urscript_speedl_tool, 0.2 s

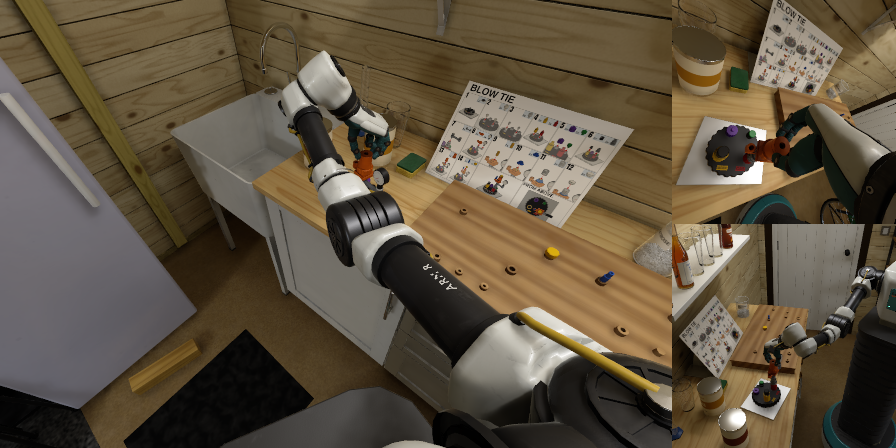R 74 427 612, 0 100 0, 97 0 26, 23, tips 15 28 124, 24 65 125, 7 66 125, -10 41 57, -22 41 51. Base. Head -21 48. Camera 1548, 0 75 67, 100 0 0

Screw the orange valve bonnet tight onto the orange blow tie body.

speedl(in_tool([0.001, -0.003, 0.001, 0.00, 0.00, 0.48]), a=5)
rq_move(232)
set_thumb([-0.012, -0.070, 0.021])
set_index([0.007, 0.033, 0.011])
set_middle([0.002, 0.035, 0.014])
set_ring([0.000, 0.000, 0.000])
set_little([0.000, 0.000, 0.000])
set_base([0.000, 0.000, 0.00])
set_head([0.00, 0.00])
